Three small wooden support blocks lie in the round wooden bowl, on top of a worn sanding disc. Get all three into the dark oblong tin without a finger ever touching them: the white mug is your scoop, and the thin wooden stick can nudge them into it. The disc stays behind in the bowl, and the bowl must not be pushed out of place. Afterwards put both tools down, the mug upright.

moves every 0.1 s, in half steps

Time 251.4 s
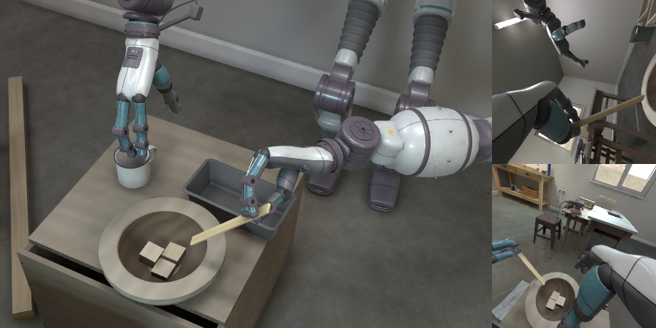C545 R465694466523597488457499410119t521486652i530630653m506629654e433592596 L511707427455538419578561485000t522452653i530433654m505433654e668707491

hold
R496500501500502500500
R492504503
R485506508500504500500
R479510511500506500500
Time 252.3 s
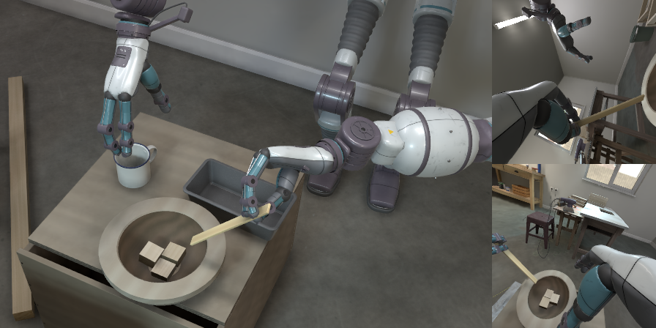C545 R458697470522596486451499413119t521486652i530630653m506630654e433597603 L511707427455538419578561485000t522452653i530433654m505433654e668707491

R456522529496516503500
R452526533496518503500e504530542 Lt502480492
R449530538496520501500
R447534540496520501500
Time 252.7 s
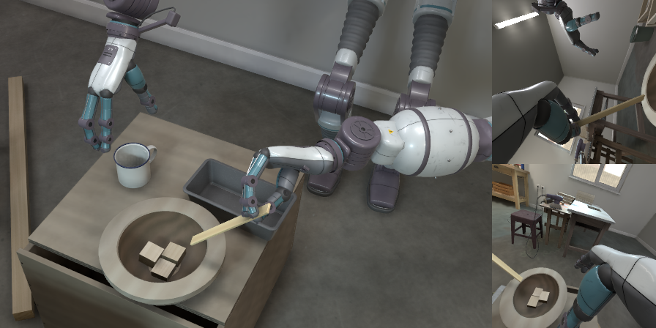C545 R447702476519596481440496420119t521486652i530630653m506630654e434603611 L511706427455538419578561485000t522452653i530433654m505433654e668707491

R446540546496522501500
R447540550496524501500e512548557
R447544554496526501500e519552558
R448546556496526501500e521558562
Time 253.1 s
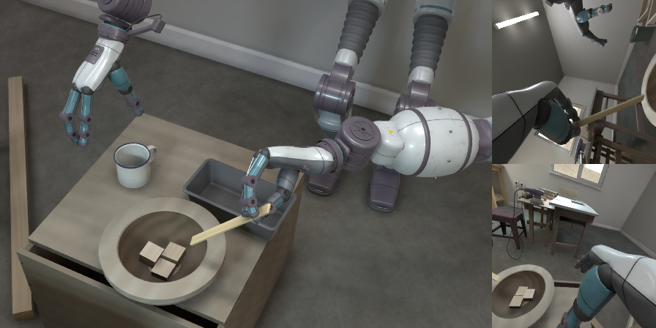C545 R437710486516596475428494431119t521486652i530630653m506630654e437612623 L511707427455538419578561485000t522452653i530433654m505433654e668707491

R452546556494526503500
R456544555494526503500
R462542556494526503500
R463538554492528501500
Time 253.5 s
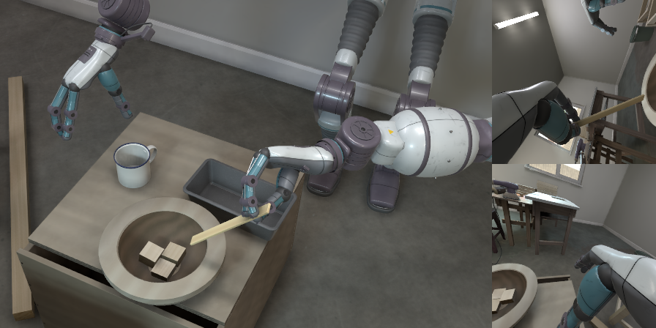C545 R427719497510595469417491446119t521486652i530630653m506630654e442624634 L511707427455538419578561485000t522452653i530433654m505433654e668707491

R469534549492528503500
R472532546490528503500e544578554
R478532546490530503500e550584551
R482532545490530501500e556588548 Lt501480493m501509495
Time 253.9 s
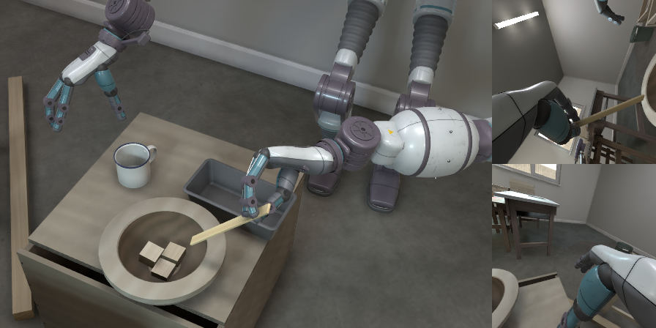C545 R421726507502592462408487464119t521486652i530630653m506630654e451639645 L511707427455538419578561485000t522452653i530433654m505433654e668707491

R488534542490530501500e556586540
R492536540490530501500
R498536539490530501500
R503534536490530501500
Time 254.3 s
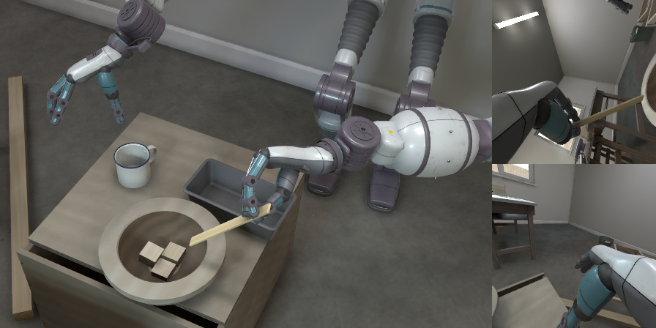C545 R419731513494590457403485482119t521486652i530630653m506630654e462656653 L511707427455538419578561485000t522453653i530433654m505434654e668707491

R507536533488530502500
R511536531488530502500
R516536528488530502500
R522534523488530500500
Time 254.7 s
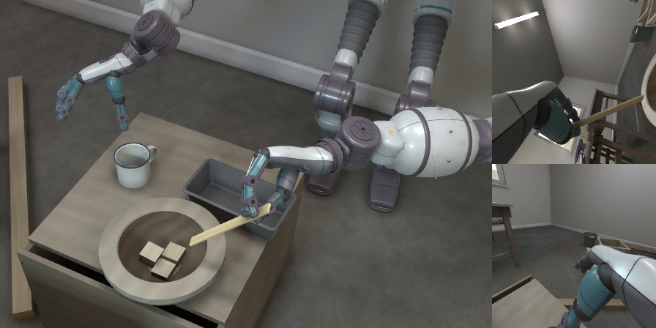C545 R421739521483586452402484506119t521486652i530630653m506630654e477673656 L511707427455538419578561485000t522453653i530433654m505434654e668707491

R525534519488530500500
R527530516488528500500
R530528514488528500500
R534526509488528500500
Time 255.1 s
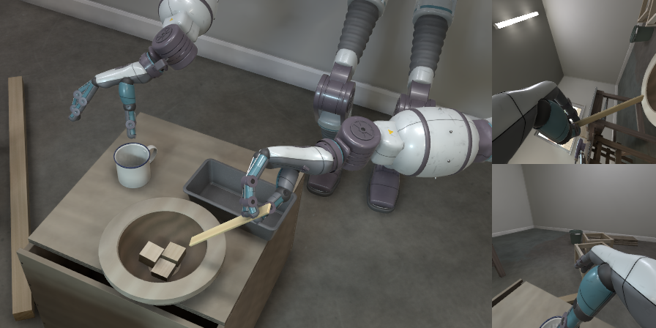C545 R425744524474582449404485525119t521486652i530630653m506630654e492688656 L511707427455538419578561485000t522453653i530433654m505434654e668707491

R535524507490526499500
R537520503490526499500
R537518503490524499500
R538514498490524499500
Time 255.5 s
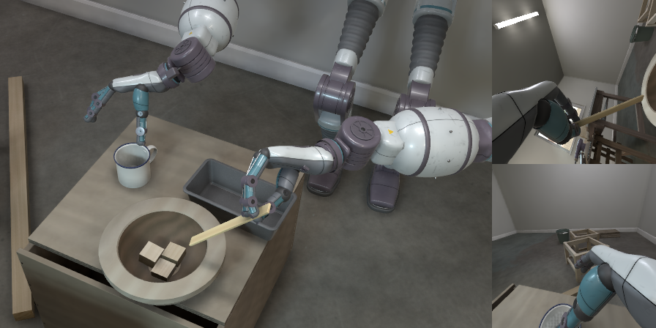C545 R432749525464578448411489545119t521486652i530630653m506630654e507700651 L511707427455538419578561485000t522453653i530433654m505434654e668707491

R536512499490522499500
R536508495490522499500
R536508497492520499500
R535506493492520499500
